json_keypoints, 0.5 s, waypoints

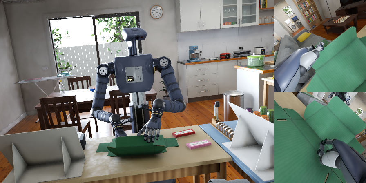R 466 -70 -2, 16 8 -98, 90 40 18, 0, tips 33 78 94, 29 111 121, 5 41 64, -10 37 59, -22 38 55. L 612 79 119, 13 -21 -97, -97 20 -17, 0, tips 64 -96 80, 23 -79 104, 5 -84 111, -13 -79 106, -32 -68 91. Base. Camera 1778 112 659, -98 -6 -21, -4 99 -9
{"right": {"points": [446.4, -79.6, 115.9, 456.9, -73.8, -4.0, 474.8, -65.8, -0.3], "thumb": [32.9, 77.7, 94.4], "index": [29.4, 110.8, 121.3], "middle": [5.4, 40.6, 64.3], "ring": [-10.1, 37.5, 58.6], "little": [-21.9, 37.7, 54.8]}, "left": {"points": [595.9, 103.8, 235.7, 601.9, 80.9, 117.6, 621.2, 76.9, 121.1], "thumb": [64.3, -95.5, 79.6], "index": [23.5, -79.2, 104.4], "middle": [4.6, -83.9, 111.5], "ring": [-13.4, -78.9, 105.6], "little": [-31.9, -68.3, 91.2]}, "base": [0.0, 0.0, 0.000]}

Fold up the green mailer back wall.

{"right": {"points": [449.1, -77.6, 107.9, 455.4, -74.6, -12.3, 473.5, -66.5, -9.5], "thumb": [32.9, 77.7, 94.3], "index": [28.5, 104.0, 123.8], "middle": [5.4, 40.4, 65.1], "ring": [-10.2, 37.5, 58.3], "little": [-22.1, 37.1, 55.5]}, "left": {"points": [615.4, 103.9, 227.1, 618.6, 81.7, 108.8, 637.9, 77.8, 111.7], "thumb": [64.9, -95.4, 79.6], "index": [23.0, -76.9, 103.9], "middle": [4.6, -83.8, 111.4], "ring": [-13.5, -78.7, 105.6], "little": [-32.0, -68.2, 91.2]}, "base": [0.2, 0.0, 0.000]}
